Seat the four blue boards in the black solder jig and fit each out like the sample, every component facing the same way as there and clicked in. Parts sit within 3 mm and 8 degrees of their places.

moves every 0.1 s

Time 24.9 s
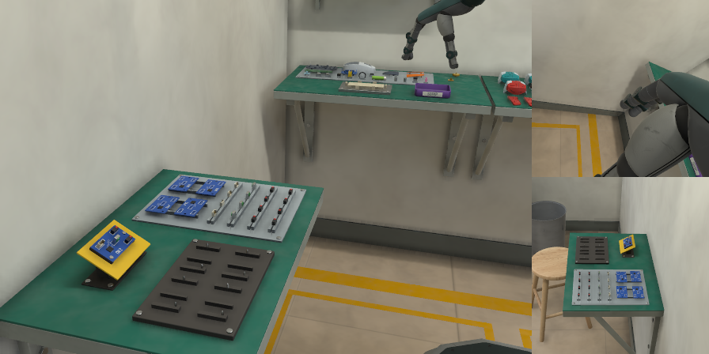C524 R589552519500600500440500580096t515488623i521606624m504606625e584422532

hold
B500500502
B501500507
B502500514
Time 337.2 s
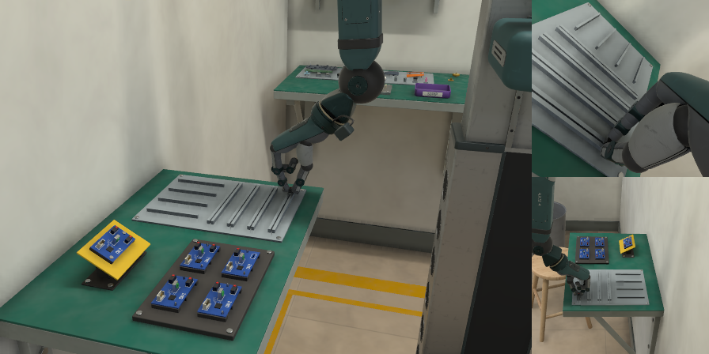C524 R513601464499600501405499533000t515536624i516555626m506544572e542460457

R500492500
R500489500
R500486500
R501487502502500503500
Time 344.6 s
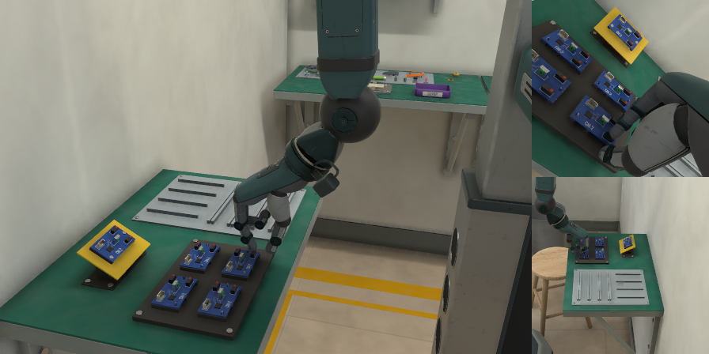C524 R500598407501600502405500532005t515533624i516560626m506544574e529457400

R500500500
hold
hold
R500503499
R501506499
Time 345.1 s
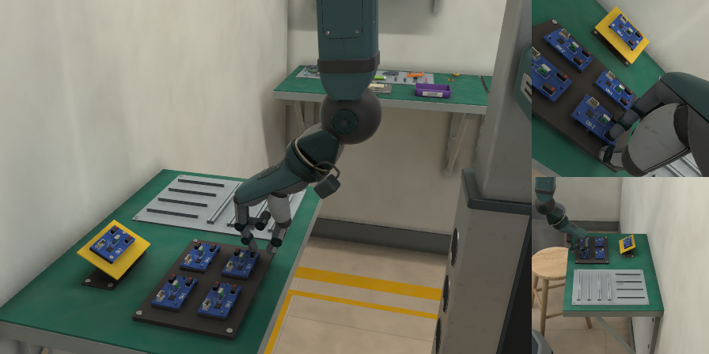C524 R500598407500600502405499532005t515533624i516560625m506544574e529457400

R501507499
R502509500
R502510500
R503512500i499502501
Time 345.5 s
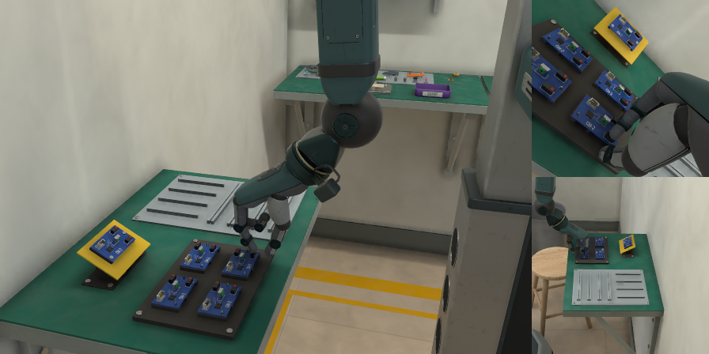C524 R499599407499600503405498532004t515533624i516558624m506544574e528459400

R503512499i499503501
R503512498i499505502
R504512498499500497500
Ri498506502
Ri498507502
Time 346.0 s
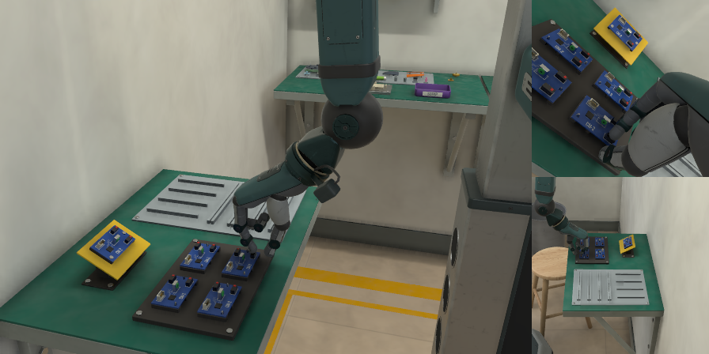C524 R499599407498600503405497532003t515533624i516558624m506544574e528459400

Ri498507502
R503511498i498508502
R503506498i498508502
R502500499i498509502
R501495500
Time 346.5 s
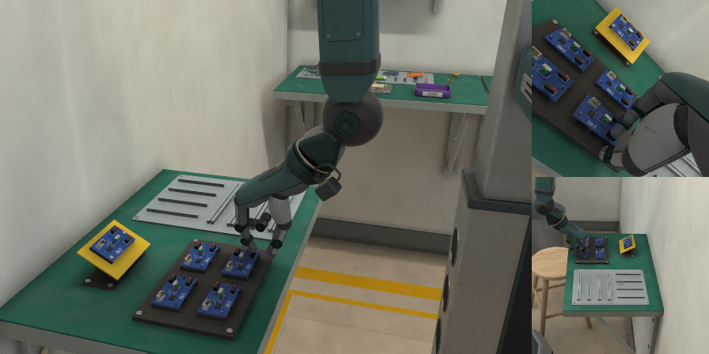C524 R500598407500600502405499532007t515533624i515564626m506544574e528458400

R500490500
R501485500i500497500
R501483500501499499500i501495499
R502485503505493498500
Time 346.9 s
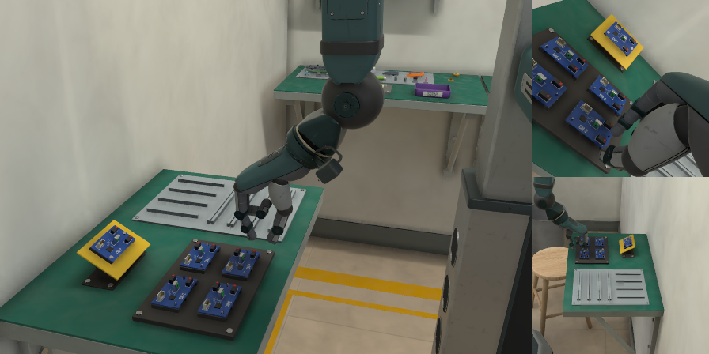C524 R500592407501600503405500531006t515533624i515562626m506544574e531452399

R502487506509488497500
R503488508511485496500
R504489508511485495500
R502493505507490497500
